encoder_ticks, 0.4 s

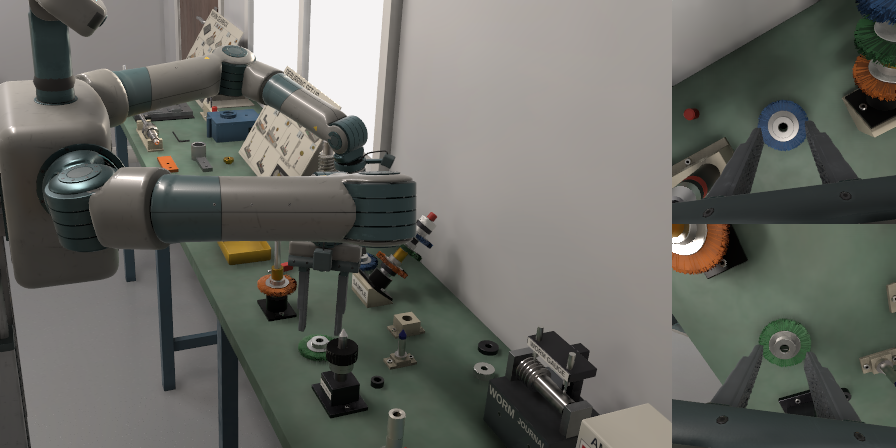R joints 100 34 -113 122 92 -80 25, 476 -180 905, -9 -15 -98, 87 -50 0, 56. L joints 94 28 -105 92 -94 70 46, 684 119 906, 15 -6 -99, -34 -94 0, 56. Torso joints 707. Base. Camera -14 -1385 1730, 35 83 -43, 93 -37 5
3182,2439,765,3431,3094,1136,2329,56,3113,2368,858,3099,974,2844,2566,56,707,0,0,2048

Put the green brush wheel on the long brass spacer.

3181,2440,764,3431,3093,1136,2328,56,3111,2365,858,3092,966,2840,2568,56,707,0,0,2048
